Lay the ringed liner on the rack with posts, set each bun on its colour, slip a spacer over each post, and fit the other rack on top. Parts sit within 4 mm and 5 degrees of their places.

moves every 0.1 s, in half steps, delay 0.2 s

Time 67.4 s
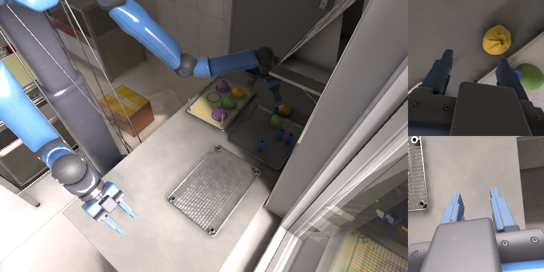C552 R447676309548582468443501418042e368671371 L586692463542591505510500400068e482651463

L511514491
L523530480
L533542474
L538550470500502500497
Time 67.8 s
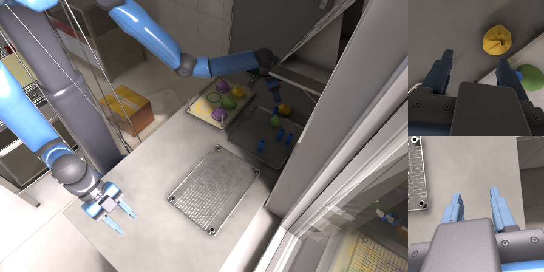C552 R447676309548582468443501418042e368671371 L586693462542591504510500401068e482650462

L535544472
L529534479499500498496
L522524486
L512518490500500500500
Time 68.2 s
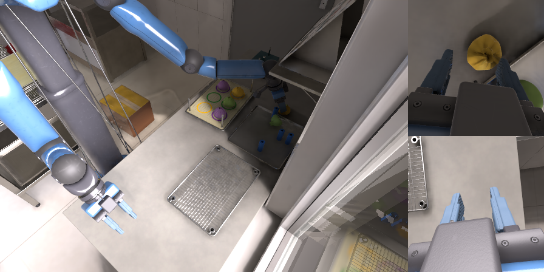C552 R447676309548582468443501418042e368671371 L594703456542591504509500400068e490643459

L506508494500500500497
hold
L500500500500500500497
hold
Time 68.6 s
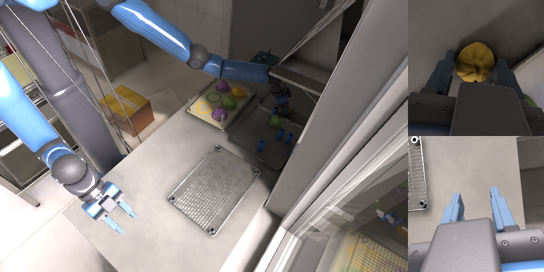C552 R447676309548582468443501418042e368671371 L597707454542591504510500400061e495637458

L500500500500500500497
hold
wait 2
L500500500500500500497
L500500500500500500496
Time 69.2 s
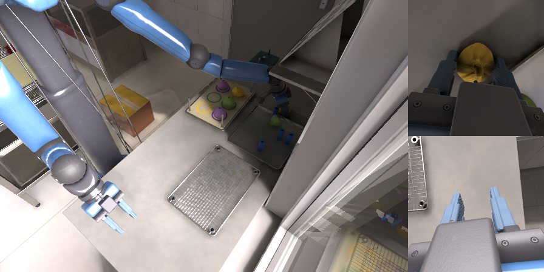C552 R447676309548582468443501418042e368671371 L597707453542591504510500400055e495637458

L500500500500500500508
hold
L500500500500500500508
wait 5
L487480509500500500508
L471460521
L450452540
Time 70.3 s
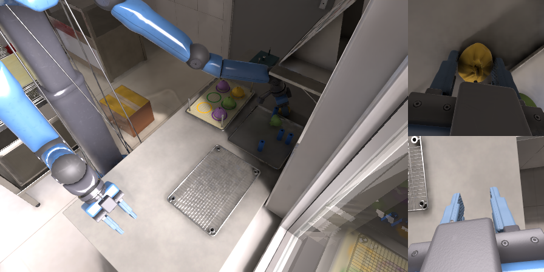C552 R447676309548582468443501418042e368671371 L597707454542591504510500400052e495637458

L432456557500498500500
L420486564500494500500
L417514559500490500508
L409508533500488500500
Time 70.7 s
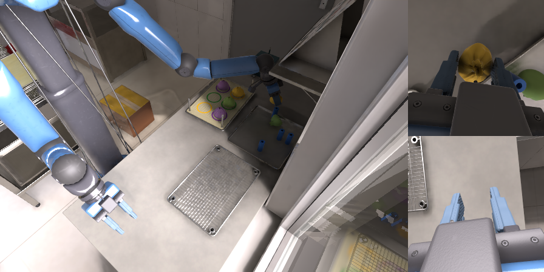C552 R447676309548582468443501418042e368671371 L585698463543590505511500401051e483650462

L400486504501486502500
L401466477501486502500
L404454463500486500500
L408450458500486500500
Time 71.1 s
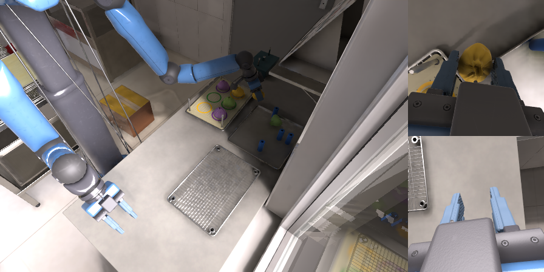C552 R447676309548582468443501418042e368671371 L565698468542591508520500402051e464662464

L411450456501486502500
L410454458499486503500
L406460463498486501500
L398468469500488500500
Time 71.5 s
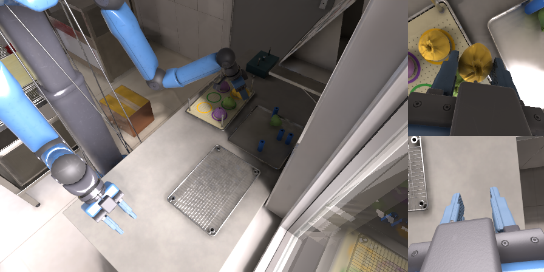C552 R447676309548582468443501418042e368671371 L544686459541590513530500405051e450667461

L393478475501490502500
L392496485501488502500
L395516497500488500500
L410544512498492501500
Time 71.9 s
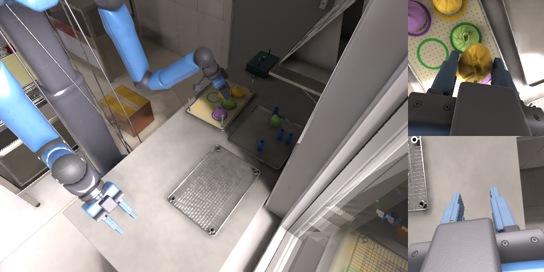C552 R447676309548582468443501418042e368671371 L522681453539590516538500408051e436670461

L431566522
L457562521
L478546517
L491524508
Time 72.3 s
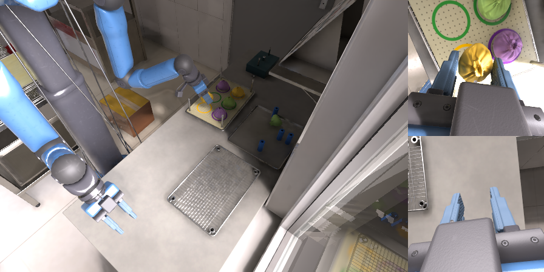C552 R447676309548582468443501418042e368671371 L504691456538591518543500410051e415671468

hold
L500500500
hold
hold
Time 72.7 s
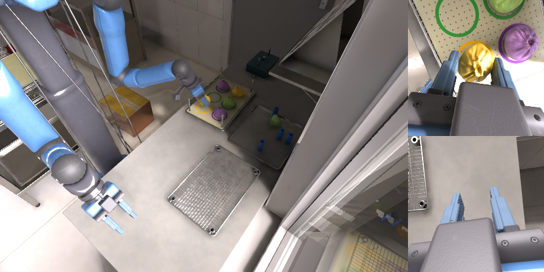C552 R447676309548582468443501418042e368671371 L502696457538591518543500410051e408670470

hold
L502520499
L503538498
L501536497
L499526498500500500517
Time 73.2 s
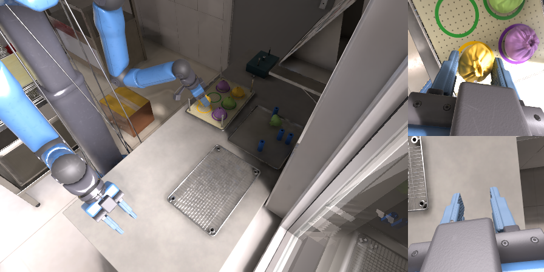C552 R447676309548582468443501418042e368671371 L502697457538591518543500410051e408670470

L500514500
hold
hold
hold
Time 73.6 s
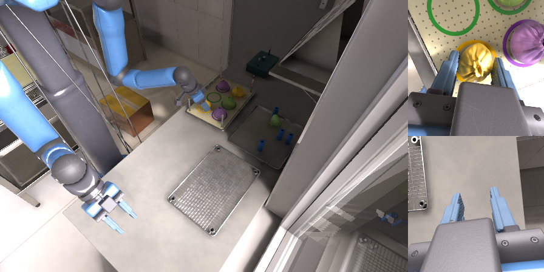C552 R447676309548582468443501418042e368671371 L503704457538591518543500410051e407669470

hold
hold
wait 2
L504472499501498497500
L512444497504496495500
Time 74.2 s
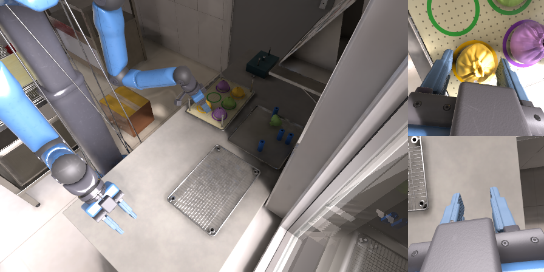C552 R447676309548582468443501418042e368671371 L503704457538591518543500410068e407669470

L537430490506496494500
L563426483504494492503
L584440476506492491500
L598460471510492489500
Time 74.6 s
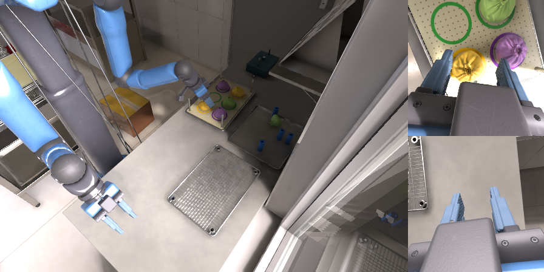C552 R447676309548582468443501418042e368671371 L508691455541589521545500411068e413670469

L607474470511490483500
L607484470511488481500
L606492469511488483500
L606496469508492487500
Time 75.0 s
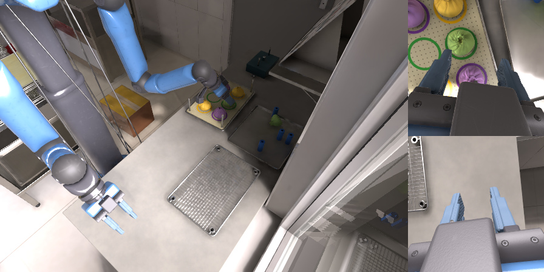C552 R447676309548582468443501418042e368671371 L531683449548582531552502415071e434671460

L607496470507492486500
L607498470509490485500
L607502470511490483500
L607506470510490482500
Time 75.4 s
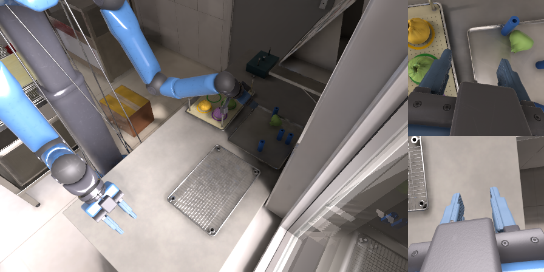C552 R447676309548582468443501418042e368671371 L554682443553574540559502419071e452666452

L602518469507492486500
L591528471504496492500
L563536480501498494500
L532536491
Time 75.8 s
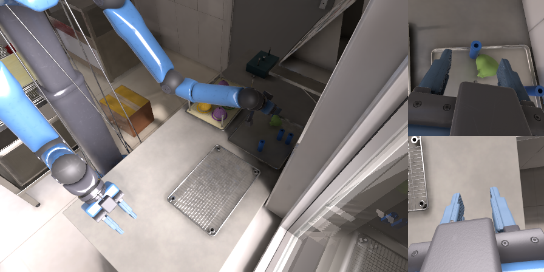C552 R447676309548582468443501418042e368671372 L577685436557565550565501424071e470656442

L511524498
L501510502
hold
L498502501500500500500
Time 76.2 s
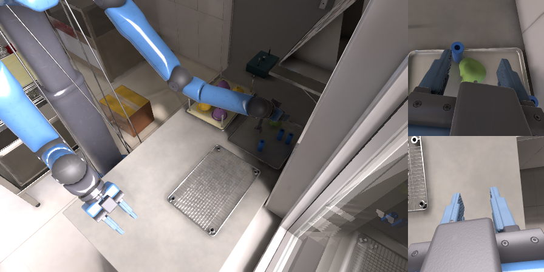C552 R447676309548582468443501418042e368671371 L584690434558564550565500424071e478649439

hold
L500504500
L500520500
L500538500500500500497
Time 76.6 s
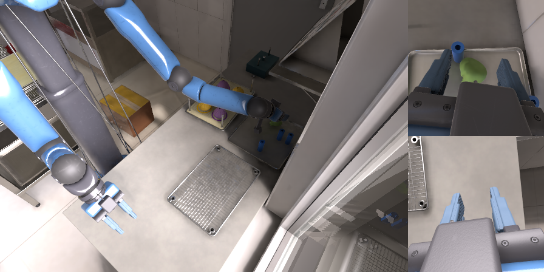C552 R447676309548582468443501418042e368671371 L584691434558564550565500424071e478649439

L502546499
L502546499
L500538500
L498528501500502500497
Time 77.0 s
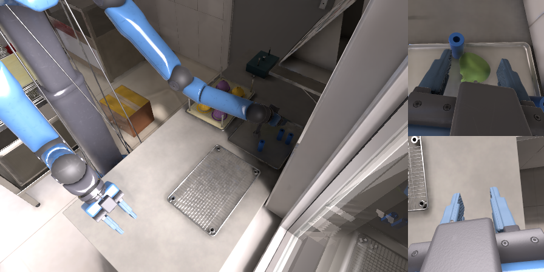C552 R447676309548582468443501418042e368671371 L584699434558564550565500424070e479648438

L500514500
L498504501500500500497
L500498500
L500498500500500500497
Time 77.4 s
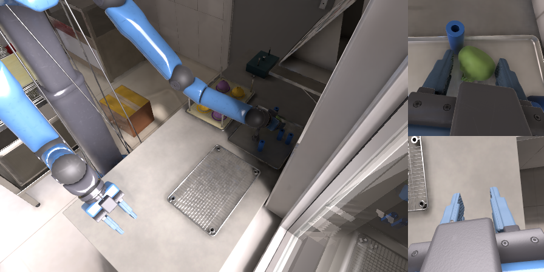C552 R447676309548582468443501418042e368671371 L584704434559564550565500424062e480647438

hold
L500500500500500500497
hold
L500498500500500500497
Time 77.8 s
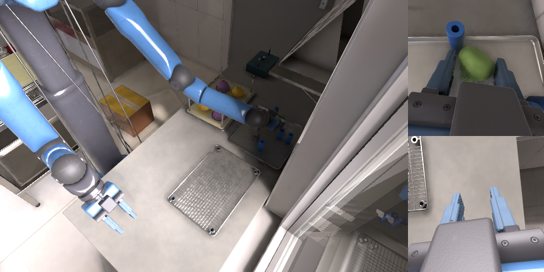C552 R447676309548582468443501418042e368671371 L584704434559564550565500424056e480647438

hold
hold
L500498500500500500497
hold
hold
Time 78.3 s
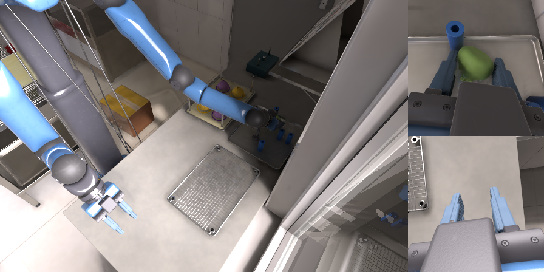C552 R447676309548582468443501418042e368671371 L584704434558564550565500424053e480647438

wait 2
L498498501500500500497
L498498501500500500496
L498498501500500500508
hold
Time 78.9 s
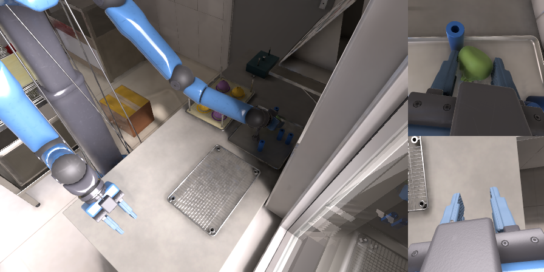C552 R447676309548582468443501418042e368671371 L584704434558564550565500424051e480647438

L500500500500500500508
hold
hold
hold
hold
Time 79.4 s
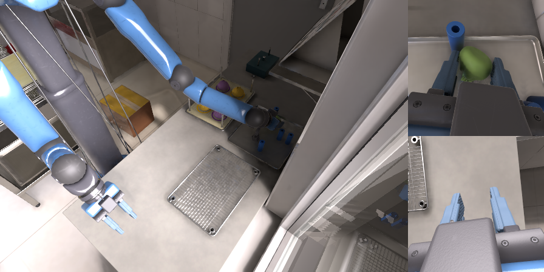C552 R447676309548582468443501418042e368671371 L584704434558564550565500424049e480647438

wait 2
L500472500
L498444501
L497418502500500500508
L490406507
L466416525
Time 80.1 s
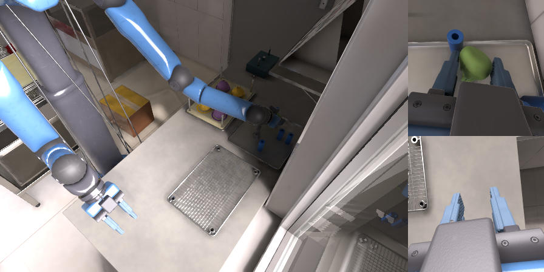C552 R447676309548582468443501418042e368671371 L584698434558564550565500424049e478649439

L439438545
L420458557
L416474555500498500500
L433488537489492502500
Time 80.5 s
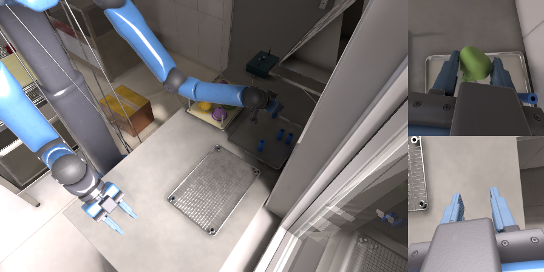C552 R447676309548582468443501418042e368671371 L577681439559564549564500423048e471655443

L458496516479488504500
L476502504471488507500
L483506499468486509500
L484506498467486508508
